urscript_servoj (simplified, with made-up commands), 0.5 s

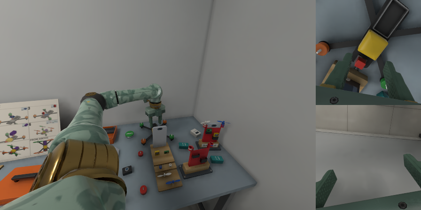R joints 148 81 -133 125 -117 107 -173, 398 -380 137, 0 0 -100, 0 100 0, 110. L joints -25 90 38 96 125 -110 -47, 416 553 106, 0 0 -100, 100 3 0, 52. Torso joints 236. Base. Head 60 26. Camera 157 79 501, 45 78 -44, 86 -50 0
right: servoj([2.5918, 1.4079, -2.3274, 2.1736, -2.0496, 1.8667, -3.0205])
right: rq_move(0)
left: servoj([-0.4421, 1.5641, 0.6672, 1.6788, 2.1841, -1.9169, -0.8199])
left: rq_move(136)
set_torso([0.236])
set_base([0.000, 0.000, 0.0000])
set_head([1.0440, 0.4577])

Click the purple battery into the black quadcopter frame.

left: servoj([-0.3743, 1.5175, 0.7365, 1.7870, 2.3039, -2.1379, 0.0911])
left: rq_move(142)
set_head([1.0430, 0.4584])
